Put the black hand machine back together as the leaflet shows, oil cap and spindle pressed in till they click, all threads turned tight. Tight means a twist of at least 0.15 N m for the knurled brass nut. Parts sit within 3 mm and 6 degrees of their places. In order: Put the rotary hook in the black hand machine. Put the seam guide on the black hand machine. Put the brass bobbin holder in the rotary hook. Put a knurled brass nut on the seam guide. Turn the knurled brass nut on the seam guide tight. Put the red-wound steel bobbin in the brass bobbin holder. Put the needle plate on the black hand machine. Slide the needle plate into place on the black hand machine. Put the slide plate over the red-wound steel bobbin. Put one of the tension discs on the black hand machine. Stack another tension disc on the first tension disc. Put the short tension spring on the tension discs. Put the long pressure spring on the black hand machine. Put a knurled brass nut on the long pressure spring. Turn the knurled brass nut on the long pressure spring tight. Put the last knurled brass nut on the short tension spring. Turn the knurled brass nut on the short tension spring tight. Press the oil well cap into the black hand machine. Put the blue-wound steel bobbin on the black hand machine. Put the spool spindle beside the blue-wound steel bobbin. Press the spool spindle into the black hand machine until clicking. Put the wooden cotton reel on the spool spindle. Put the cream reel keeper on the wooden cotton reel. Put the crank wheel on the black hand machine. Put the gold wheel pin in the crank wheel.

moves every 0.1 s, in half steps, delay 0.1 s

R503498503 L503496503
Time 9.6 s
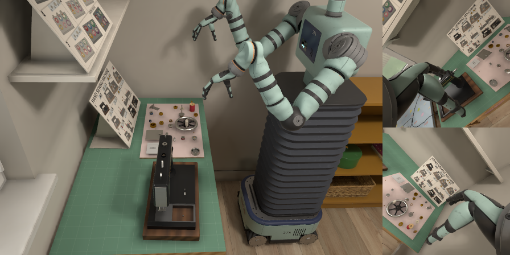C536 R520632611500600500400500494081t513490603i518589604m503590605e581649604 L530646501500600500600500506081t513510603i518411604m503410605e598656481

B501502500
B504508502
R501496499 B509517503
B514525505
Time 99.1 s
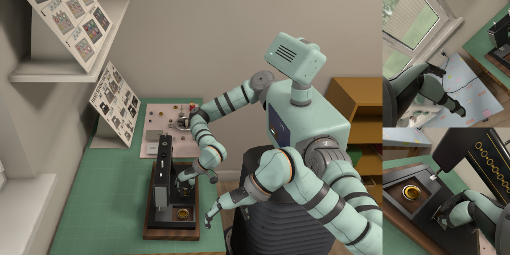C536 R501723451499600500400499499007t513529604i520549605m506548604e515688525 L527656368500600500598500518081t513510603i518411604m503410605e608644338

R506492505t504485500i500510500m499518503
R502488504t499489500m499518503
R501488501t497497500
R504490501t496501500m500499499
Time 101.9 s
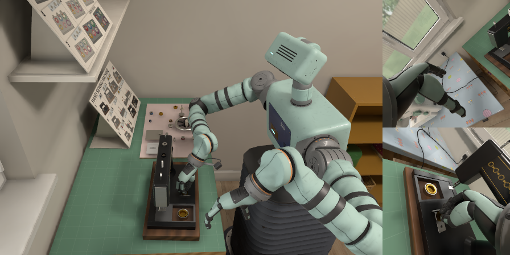C536 R502723451501600500415500447000t509536602i519545603m505547603e514685540 L528656368500600500598500518081t513510603i518411604m503410605e608644338

R500516500501596501500i500501501m500498500
R501514499501560501500
hold
Rt504501500m500498500
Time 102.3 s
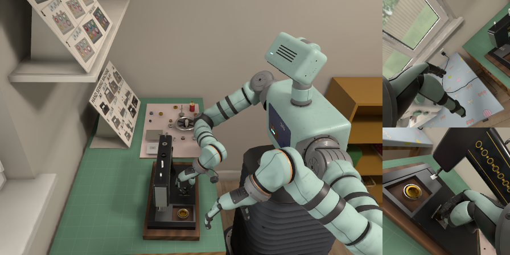C536 R501723451500600500400500499000t509537602i518543603m505546603e519695525 L527656368500600500598500518081t513510603i518411604m503410605e608644338

Rt504500500i501503501m500499500
Rt504499501
R501502501t504495502i501507502m500503501e497496500
R501490501t504488503i501512503m500509502e496494499
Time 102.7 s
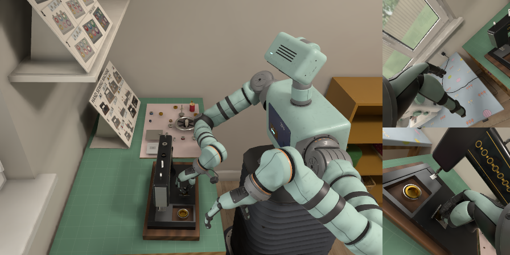C536 R501723451500600500400500499000t509537601i519543603m505547603e520695524 L528656368500600500598500518081t513510603i518411604m503410605e608644338

R501486501t503483503i502515502m500513502e497494497
R503486503t501485502i501512501
hold
R503494503t500496500
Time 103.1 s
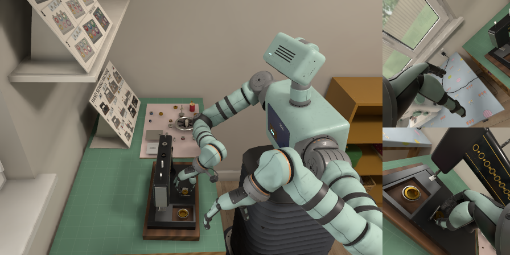C536 R501721451500600500400500499025t513521605i520558605m505559605e519694524 L527656368500600500598500518081t513510603i518411604m503410605e608644338

hold
hold
R503482508500502500500t500499500i500501500m500501500
R508466521t500493500i500507500m500507500
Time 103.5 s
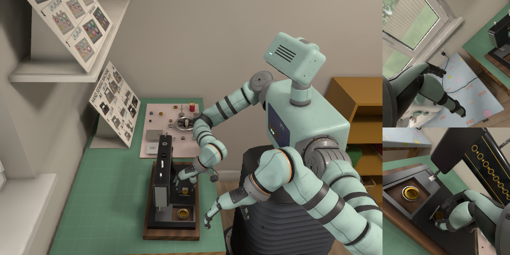C536 R501721451500600500400500500028t513519605i520560605m505560605e519694524 L527656368500600500598500518081t513510603i518411604m503410605e608644338

R517464544t500490500i500510500m500510500e477472535
R521470570e464448565
R518478591500498500500e480460586
R513486603501494499500e505486600
